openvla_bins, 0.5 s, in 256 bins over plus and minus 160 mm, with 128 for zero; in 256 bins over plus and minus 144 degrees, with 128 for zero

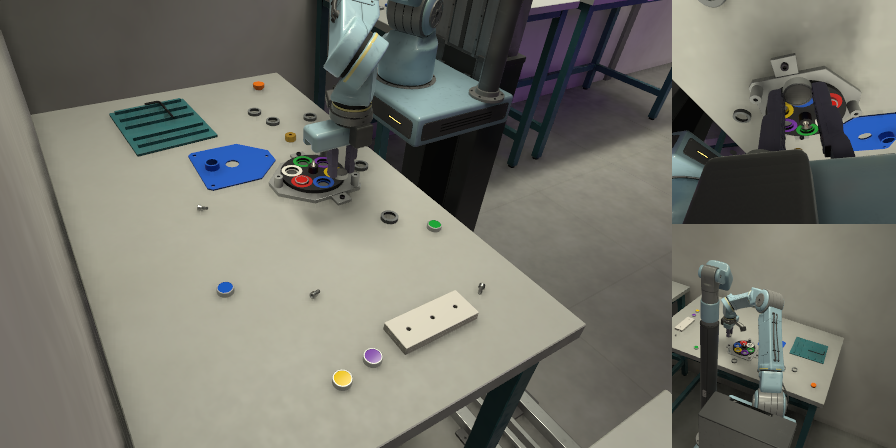R 19 -100 870, -6 78 62, -85 29 -44, 23. Base. Camera 543, 6 -78 -62

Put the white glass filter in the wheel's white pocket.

67 99 171 128 128 128 49 128 128 128
